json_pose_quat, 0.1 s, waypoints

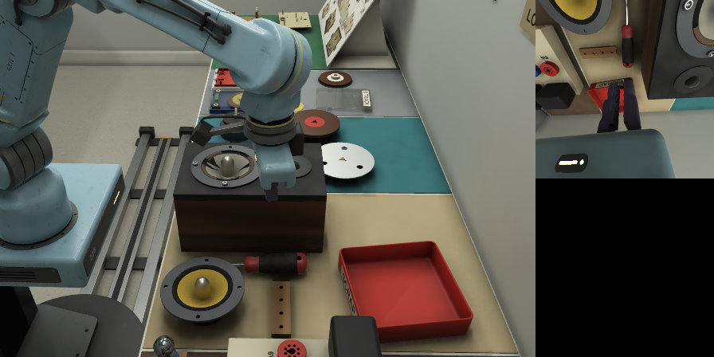R 549 -205 180, 0 1 -100, -17 98 1, 8. Base. Camera 570 -805 641, -3 80 -60, 100 4 -1
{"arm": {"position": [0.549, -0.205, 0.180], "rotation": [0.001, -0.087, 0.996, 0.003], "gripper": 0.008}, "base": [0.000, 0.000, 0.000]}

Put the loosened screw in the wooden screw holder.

{"arm": {"position": [0.565, -0.238, 0.102], "rotation": [0.001, 0.092, 0.996, -0.001], "gripper": 0.005}, "base": [0.000, 0.001, 0.000]}
